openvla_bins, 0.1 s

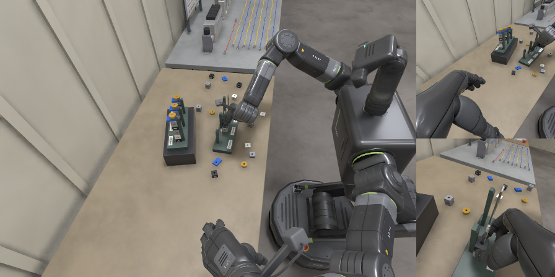R 81 -78 1079, -34 52 78, 22 -77 60, 10, tips 16 28 124, 15 61 125, 7 45 63, -10 42 56, -22 42 51. L 66 219 508, 35 31 89, 76 46 -46, 96, tips 15 12 123, 21 -106 124, 4 -106 125, -13 -107 122, -28 -104 102. Base. Camera 871, -8 -63 -77

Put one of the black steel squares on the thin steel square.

128 127 127 128 128 128 22 128 124 129 128 132 129 128 128 128 128 127 128 128 128 128 128 128 128 128 128 128 255 128 128 128 128 128 128 128 128 128 128 128 128 128 128 128 128 128 128
